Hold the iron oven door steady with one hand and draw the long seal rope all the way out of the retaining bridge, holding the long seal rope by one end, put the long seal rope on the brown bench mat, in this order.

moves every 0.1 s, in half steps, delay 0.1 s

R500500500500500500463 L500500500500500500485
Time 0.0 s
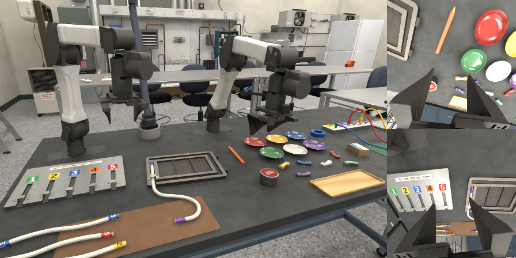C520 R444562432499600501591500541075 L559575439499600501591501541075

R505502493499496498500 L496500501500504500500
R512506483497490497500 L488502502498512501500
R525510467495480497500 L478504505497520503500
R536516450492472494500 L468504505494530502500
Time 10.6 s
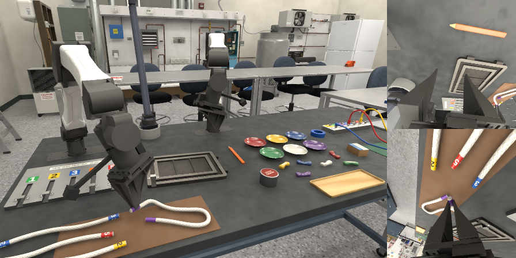C520 R465593364540592504422532554009 L520579458475597494513497401060

R470544501509498511500
R483528501506500508500
hold
hold
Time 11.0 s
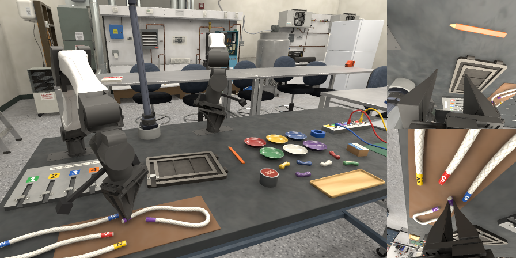C520 R461599363535593508420525555009 L520579458475597494513497401060

R491510502
hold
R491510502503500503517
R491506502
R491500502
R493482501504502505500
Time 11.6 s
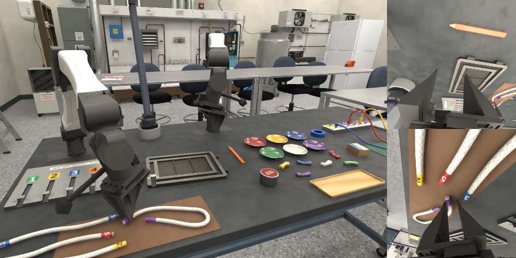C520 R461599364535593509420525555026 L520579458475597494513497401060

R493458498504504505500
R484430503507508505500
R467418514509508505527
R445420527508508506500
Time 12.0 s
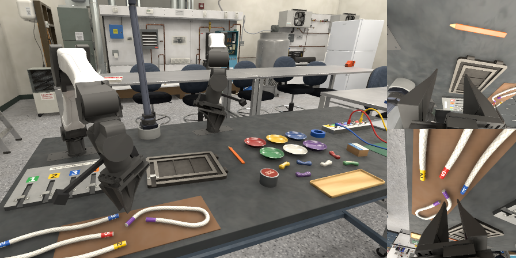C520 R459590365532594512421520558026 L520579458475597494513497401060

R432432537505508503500
R437448533504506502500
R452464526
R471482516501502502500
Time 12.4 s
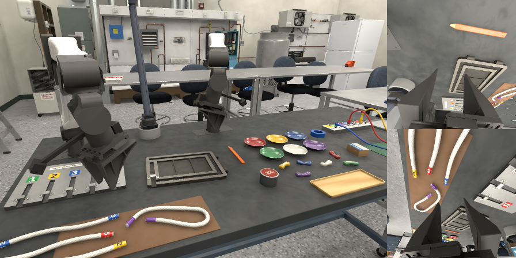C520 R447578370530594514424515563053 L520579458475597494513497401060

R488494510
hold
hold
R496494501500500500500
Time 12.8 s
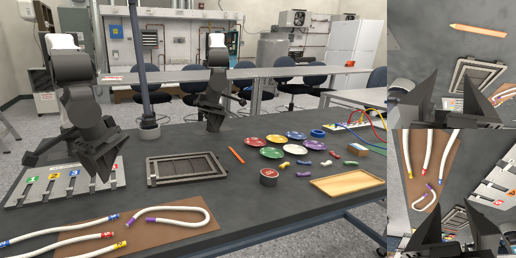C520 R445578372529594515424514563053 L520579458475597494513497401060

hold
hold
hold
hold
hold
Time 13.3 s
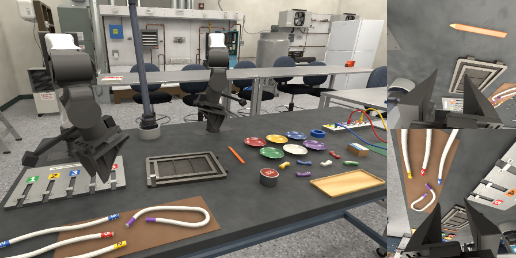C520 R444578372529594515424513563053 L520579458475597494513497401060

hold
hold
hold
hold
